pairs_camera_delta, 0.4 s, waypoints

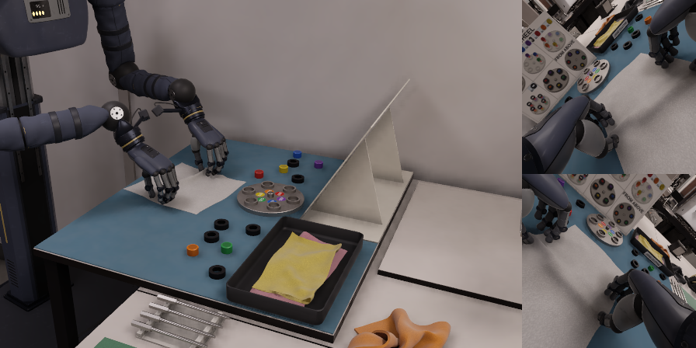R -250 51 1464, -2 91 41, 93 16 -32, 31, tips 15 24 125, 21 71 126, 4 69 125, -13 69 121, -27 71 109. L -151 -11 1608, -1 91 41, -73 -29 62, 19, tips 15 -30 124, 21 -61 124, 4 -66 124, -12 -61 122, -28 -63 109. Base. Camera 670, 2 -91 -41

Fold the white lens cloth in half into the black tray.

R: position x=-5 y=+4 z=+4 rotation rx=+0.1 ry=-0.2 rz=+0.3 grip=-19 thumb thumb_x=+1 thumb_y=+14 thumb_z=-3 index index_x=+0 index_y=-10 index_z=-3 middle middle_x=+0 middle_y=-4 middle_z=-1 ring ring_x=+0 ring_y=-6 ring_z=+0 little little_x=+0 little_y=-7 little_z=+0 | L: position x=-2 y=+1 z=+3 rotation rx=+0.2 ry=-0.1 rz=+0.2 grip=-12 thumb thumb_x=+1 thumb_y=-7 thumb_z=-1 index index_x=+0 index_y=+5 index_z=-1 middle middle_x=+0 middle_y=+3 middle_z=+0 ring ring_x=+0 ring_y=+2 ring_z=+0 little little_x=+0 little_y=+2 little_z=+0 | base forward=+0 left=+0 turn_left=+0.0
